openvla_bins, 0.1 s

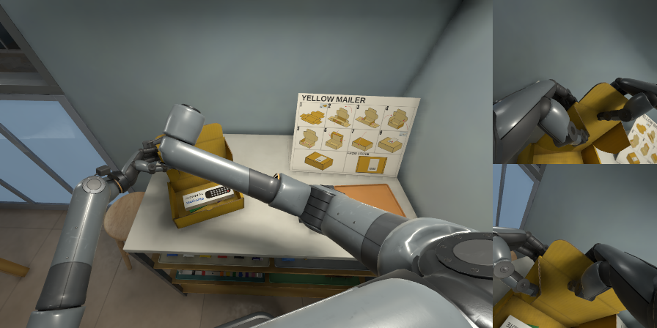R -190 -56 673, -4 56 83, -34 -79 51, 0, tips 16 38 123, 24 52 123, 6 52 124, -13 52 121. L -246 -17 678, 92 -10 38, 34 69 -64, 41, tips 16 -12 124, 26 -69 125, 6 -70 124, -15 -70 121. Base. Head -17 50. Camera 693, 0 -64 -77

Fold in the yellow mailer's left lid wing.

128 128 128 128 128 128 0 128 128 128 128 128 128 128 128 128 128 128 128 128 128 128 128 128 128 94 127 127 128 128 129 128 128 129 128 128 129 128 128 128 128 128 128
